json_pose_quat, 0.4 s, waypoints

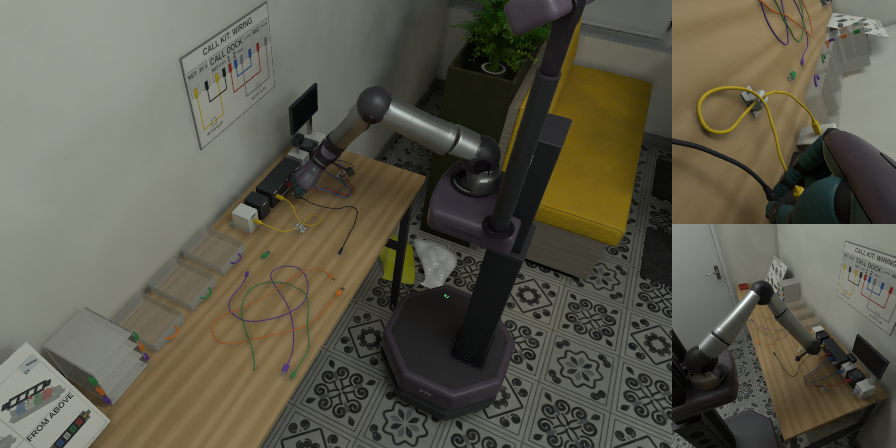R 624 117 874, 50 2 -87, -1 100 2, 0, tips 16 36 125, 16 57 127, 7 45 63, -10 43 55, -22 42 50. Base. Camera -123 1251 2112, 32 -62 -72, -88 -47 0
{"arm": {"position": [0.624, 0.117, 0.874], "rotation": [0.258, -0.001, 0.966, 0.008], "gripper": 0.000, "thumb": [0.016, 0.036, 0.125], "index": [0.016, 0.057, 0.127], "middle": [0.007, 0.045, 0.063], "ring": [-0.010, 0.043, 0.055], "little": [-0.022, 0.042, 0.050]}, "base": [0.000, 0.000, 0.000]}

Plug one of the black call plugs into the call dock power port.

{"arm": {"position": [0.659, 0.116, 0.874], "rotation": [0.241, 0.005, 0.970, 0.008], "thumb": [0.018, 0.048, 0.121], "index": [0.018, 0.044, 0.123], "middle": [0.006, 0.045, 0.063], "little": [-0.021, 0.042, 0.050]}}
